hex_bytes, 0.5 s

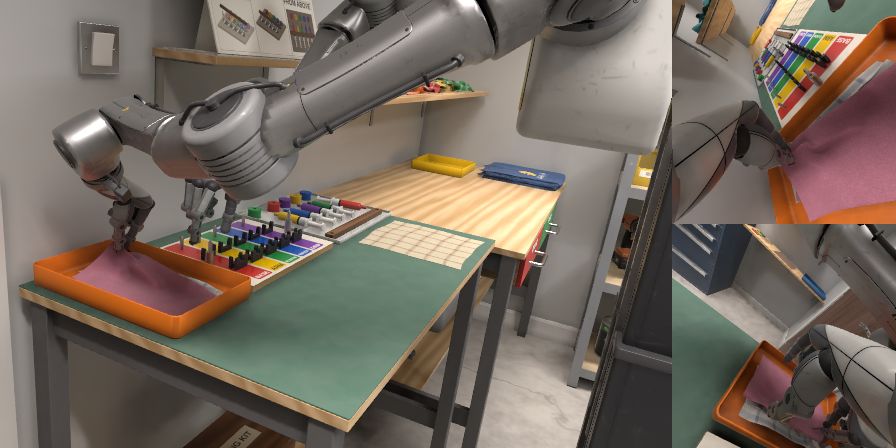R -172 305 881, -9 100 -1, -45 -5 -89, 47, tips 12 8 134, 16 93 135, 7 48 80, -11 43 72. L -346 372 957, -25 96 13, -45 0 -89, 0, tips 17 -44 136, 17 -58 136, 7 -49 68, -11 -46 60. Base. Camera 434, 3 29 96, 99 -11 0

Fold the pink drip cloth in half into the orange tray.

8008008008008008008DC800800800800800800800800800800800800811716853800800800FF8800800800800800800800800800800800800800800800
